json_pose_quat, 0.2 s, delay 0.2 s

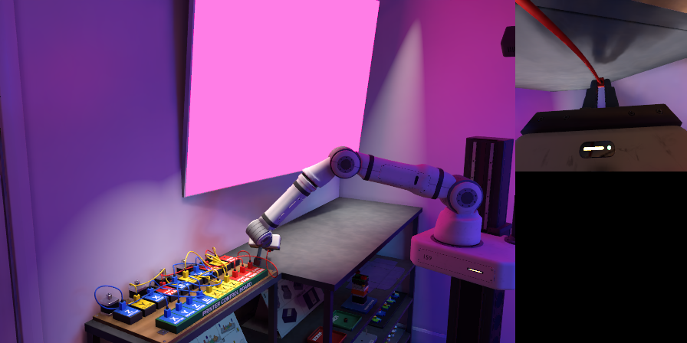R 386 -574 48, -69 -48 -54, 57 -82 1, 11. Base. Camera 1583 673 654, -66 -73 -18, -74 67 0
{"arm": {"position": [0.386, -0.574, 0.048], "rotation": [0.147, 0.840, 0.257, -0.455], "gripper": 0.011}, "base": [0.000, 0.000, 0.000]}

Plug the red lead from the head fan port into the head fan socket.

{"arm": {"position": [0.393, -0.574, 0.126], "rotation": [0.127, 0.905, 0.199, -0.355], "gripper": 0.000}, "base": [0.000, 0.000, 0.001]}
